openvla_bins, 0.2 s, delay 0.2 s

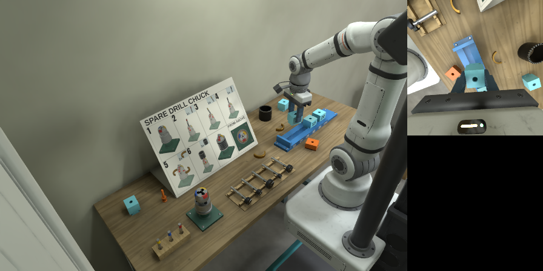R 366 -78 1147, 9 79 61, -36 -54 76, 39. Base. Camera 1690, -9 -78 -61

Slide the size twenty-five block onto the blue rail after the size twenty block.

164 109 148 127 117 119 3 128 128 128
